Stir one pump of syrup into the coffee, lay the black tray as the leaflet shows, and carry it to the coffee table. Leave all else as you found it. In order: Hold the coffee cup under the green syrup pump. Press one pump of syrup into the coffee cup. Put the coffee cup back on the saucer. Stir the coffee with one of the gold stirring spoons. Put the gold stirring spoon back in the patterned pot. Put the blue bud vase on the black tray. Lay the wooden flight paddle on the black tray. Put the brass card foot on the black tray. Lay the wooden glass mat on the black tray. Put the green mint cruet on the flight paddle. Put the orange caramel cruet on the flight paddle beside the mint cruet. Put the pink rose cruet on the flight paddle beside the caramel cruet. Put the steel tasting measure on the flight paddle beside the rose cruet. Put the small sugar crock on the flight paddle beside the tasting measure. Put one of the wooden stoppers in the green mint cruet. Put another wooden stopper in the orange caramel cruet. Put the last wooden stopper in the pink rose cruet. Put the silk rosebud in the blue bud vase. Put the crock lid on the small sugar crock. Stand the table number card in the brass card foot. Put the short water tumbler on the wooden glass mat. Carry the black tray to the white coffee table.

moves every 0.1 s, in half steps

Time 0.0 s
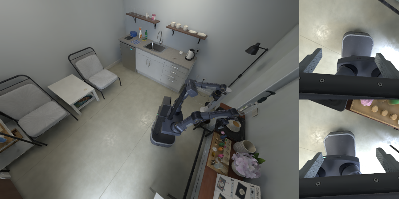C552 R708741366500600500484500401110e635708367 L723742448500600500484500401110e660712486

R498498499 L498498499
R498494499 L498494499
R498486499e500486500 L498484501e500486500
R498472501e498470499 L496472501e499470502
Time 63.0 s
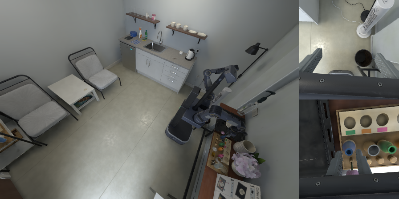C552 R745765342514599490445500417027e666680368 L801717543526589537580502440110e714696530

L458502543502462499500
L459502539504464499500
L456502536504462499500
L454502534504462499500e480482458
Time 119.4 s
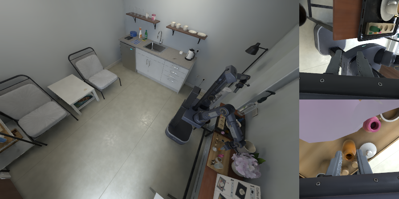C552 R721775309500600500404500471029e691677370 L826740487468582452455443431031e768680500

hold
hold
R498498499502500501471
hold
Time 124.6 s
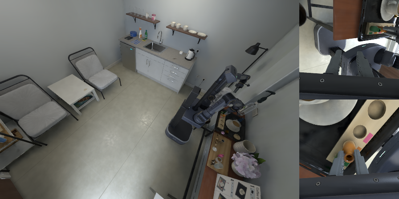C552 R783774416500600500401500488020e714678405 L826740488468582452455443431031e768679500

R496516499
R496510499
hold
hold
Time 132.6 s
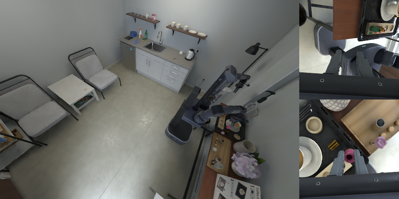C552 R755746364512593464406499465019e669679370 L826740488468582452455443431031e768679500

R548520593502504499500
R544528586
R546534586501502498500
R544542586501504498500e571488568
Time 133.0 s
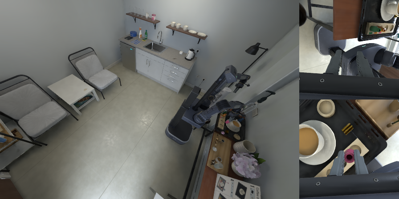C552 R765753383512593464405500468019e685674380 L826740488468582452455443431031e768679500

R542546583
R542548579500502500500
R540550578
R534544569502502499500
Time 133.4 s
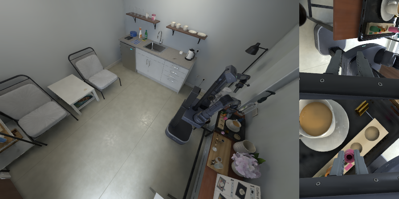C552 R774764400510593464405499470019e700674396 L826740488468582452455443431031e768679500

R526534552502502499500
R513518530
R505506514
hold
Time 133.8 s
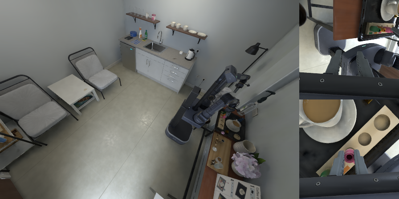C552 R778767406511593464405500470019e707675402 L826740488468582452455443431031e768679500

hold
hold
R497508495
R496518493
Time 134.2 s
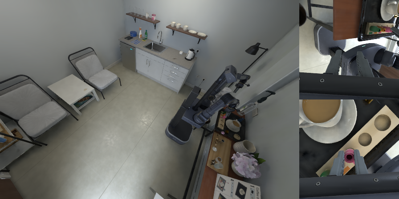C552 R778769405511593465405500470019e707676402 L826740488468582452455443431031e768679500

R495524495
R496522499
R496520499
R496518499
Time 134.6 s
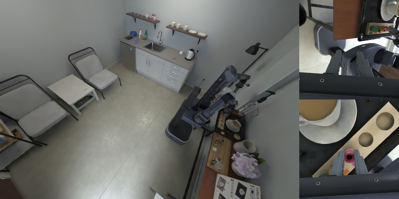C552 R777774405511593465405500470019e709676403 L826740488468582452455443431031e768679500

hold
R496502499
hold
hold
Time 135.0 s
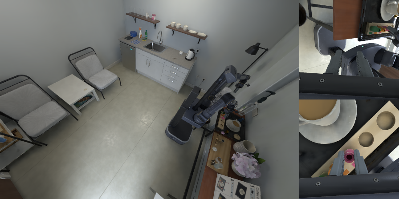C552 R777774405511593465405500470019e709676404 L826740488468582452455443431031e768679500

R498500499500500500510
hold
hold
hold
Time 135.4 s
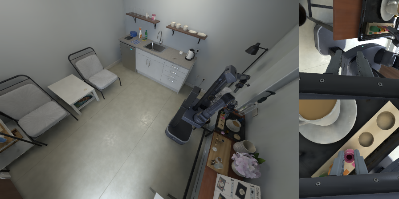C552 R777774405511593464405500470021e710676404 L826740488468582452455443431031e768679500

hold
R496500499
R496486499
R496464499
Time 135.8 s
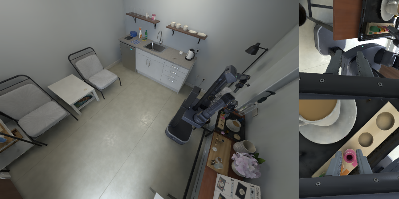C552 R777773405511593464405500470029e709676403 L826740488468582452455443431031e768680500

R488448482502500501514
R472440456506500502500
R458440429508500502500
R453446420510500503500
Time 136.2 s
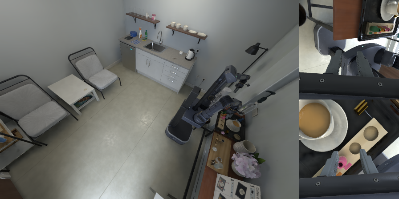C552 R771760394510594469405500470043e699674393 L826740488468582452455443431031e768679500

R450454415511500505500
R447462410511502505500
R445472407513502505500
R444482407513500505500
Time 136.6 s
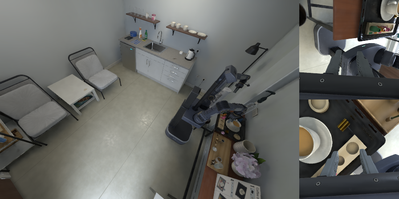C552 R760753375507597478404500470043e683675378 L826740488468582452455443431031e768680499

R442492404513500505500
R442500404513500505500
R442506404515500504500
R444514405514500504500
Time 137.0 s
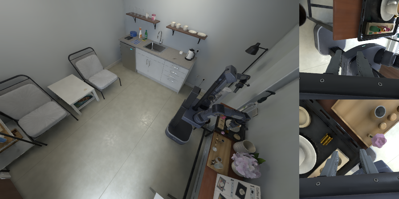C552 R748754355504599490405500470043e671678371 L826740488468582452455443431031e768680499

R447522408511500505500
R447530410509500504500
R448538412510500503500
R449548417510500503500
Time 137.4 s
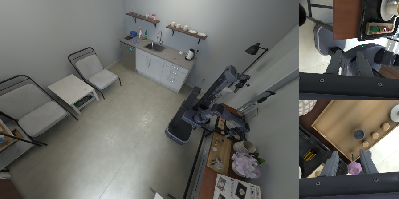C552 R737761336501600498405501470043e670679371 L826740488468582452455443431031e768680500

R463552437505500503500
R479554468501500502500
R492542492
hold
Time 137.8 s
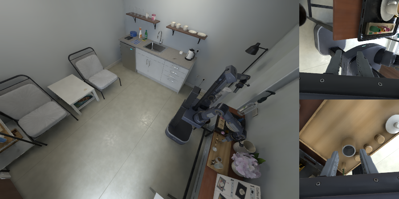C552 R734771329499600500405500470043e678677371 L826740487468582452455443431031e768680500

R498502501
hold
hold
hold
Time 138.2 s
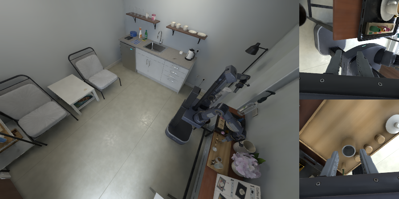C552 R734771329500600500405500470043e678677371 L826740487468582452455443431031e768680500

hold
R499500502
hold
R499500502
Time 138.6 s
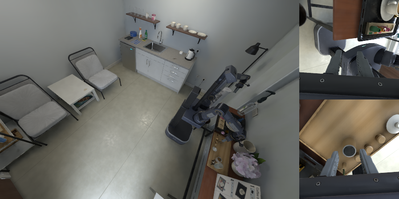C552 R734771329500600500405500470043e678677371 L826740487468582452455443431031e768680500

hold
hold
R498510501
R496522501e521496506
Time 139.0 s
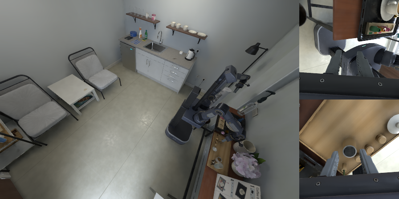C552 R734773329500600500405499470043e679677371 L826740488468582452455443431031e768680500

R496530501501502498500e528496505
R498530501e525498500
R496528499
R496524499
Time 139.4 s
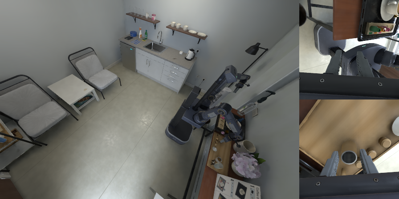C552 R734779329500600500404500471043e684676372 L826740487468582452455443431031e768679500

R498514501
hold
hold
R498500499500500500460
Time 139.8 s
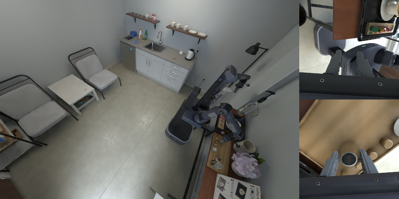C552 R734781329500600500404500471043e686676372 L826740488468582452455443431031e768679500

R498500499500500500460
R498498501500500500460
R498498501
hold
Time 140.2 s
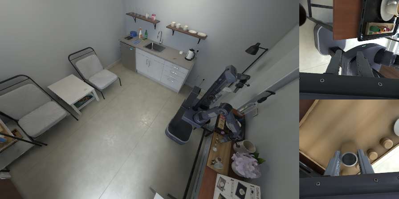C552 R734781329500600500404500471033e686676372 L826740488468582452455443431031e768679500

R498500499500500500490
R498496499500500500490
R498478499500500500490
R498456501
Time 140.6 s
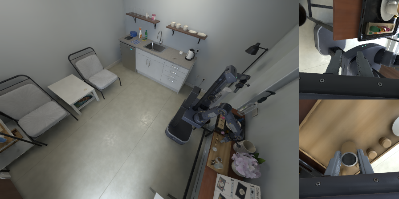C552 R734778329500600500404500471033e685676372 L826740487468582452455443431031e768679500

R498434501
R499420502
R502414509
R506418518
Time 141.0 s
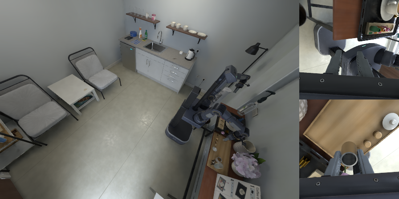C552 R734761331500600500404500471033e673678371 L826740487468582452455443431031e768679500

R517424537500502500500
R530428561500504500500
R540438578502506501500
R544450586502506501500
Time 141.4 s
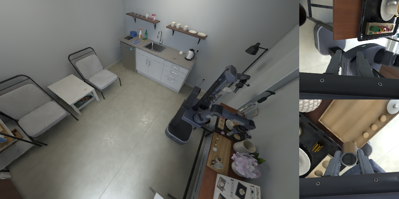C552 R742746344500600500403500474033e668679370 L826740488468582452455443431031e768679500

R545472590500506500500
R546488593500508500500
R548508595502508501500
R548524593502508499500
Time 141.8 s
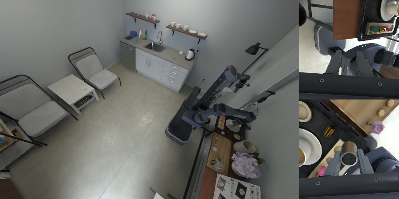C552 R752746364499600500402499479033e674677372 L826740488468582452455443431031e768679500

R545538588501508498500
R542548585501508498500
R538562578501506498500e556490537
R535570571501504498500
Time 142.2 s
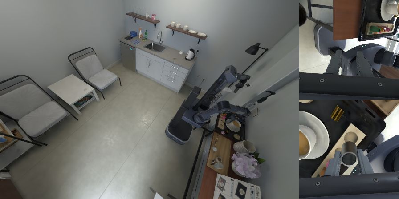C552 R762757381500600499401500485033e685675378 L826740488468582452455443431031e768679500

R533576564501504498500
R529576557502504499500
R521564547
R514546533501502498500
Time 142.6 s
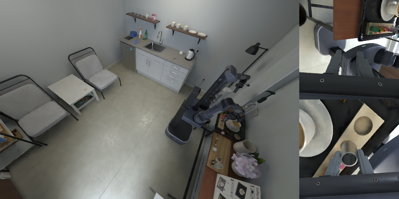C552 R768772393500600500401500487033e699674386 L826740488468582452455443431031e768679500

R508522517501502498500
hold
hold
hold
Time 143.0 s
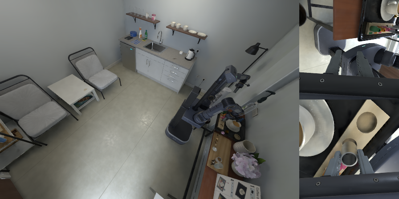C552 R769774394500600500401500488033e702674388 L826740488468582452455443431031e768679500

hold
hold
hold
R495498497
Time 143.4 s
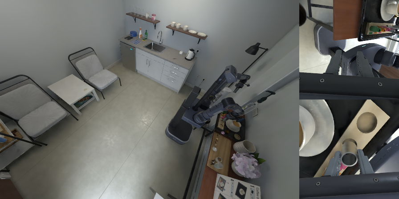C552 R769774394500600500401500488033e702674388 L826740488468582452455443431031e768680500

hold
hold
hold
R498510501
